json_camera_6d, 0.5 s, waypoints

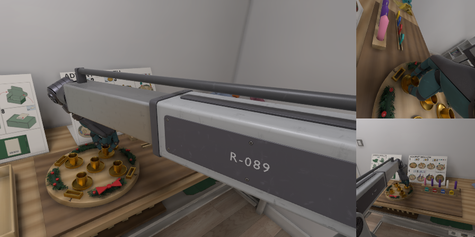R -258 100 717, -10 89 44, 99 10 4, 22, tips 15 29 122, 24 65 123, 6 66 123, -7 28 65, -17 31 57. Base. Camera 493, 10 -90 -43
{"arm": {"position": [-0.258, 0.100, 0.717], "rotation": [0.012, -0.438, 0.899, 0.994, 0.099, 0.035], "gripper": 0.022, "thumb": [0.015, 0.029, 0.122], "index": [0.024, 0.065, 0.123], "middle": [0.006, 0.066, 0.123], "ring": [-0.007, 0.028, 0.065], "little": [-0.017, 0.031, 0.057]}, "base": [0.000, 0.000, 0.000]}

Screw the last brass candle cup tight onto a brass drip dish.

{"arm": {"position": [-0.259, 0.100, 0.718], "rotation": [0.175, -0.412, 0.894, 0.980, 0.164, -0.116], "gripper": 0.008, "thumb": [0.016, 0.039, 0.119], "index": [0.022, 0.058, 0.121], "middle": [0.006, 0.059, 0.121], "ring": [-0.008, 0.028, 0.063], "little": [-0.016, 0.031, 0.058]}, "base": [0.000, 0.000, 0.000]}
